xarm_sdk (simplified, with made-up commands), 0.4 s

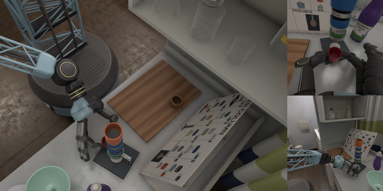R 712 -313 51, 85 -16 -50, -14 -99 7, 38, tips 0 -32 176, 30 95 177, 0 28 178, -30 95 176. Camera 968 -471 909, -28 39 -87, 74 67 6
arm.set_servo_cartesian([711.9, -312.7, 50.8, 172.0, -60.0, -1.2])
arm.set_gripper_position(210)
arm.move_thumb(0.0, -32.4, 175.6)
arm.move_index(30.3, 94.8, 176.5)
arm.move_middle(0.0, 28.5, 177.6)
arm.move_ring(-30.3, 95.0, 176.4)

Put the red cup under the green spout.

arm.set_servo_cartesian([743.4, -320.2, 47.7, 172.0, -60.0, -1.2])
arm.set_gripper_position(126)
arm.move_thumb(0.0, -25.2, 173.8)
arm.move_index(30.3, 94.6, 176.6)
arm.move_middle(0.0, 18.1, 175.2)
arm.move_ring(-30.3, 94.5, 176.6)
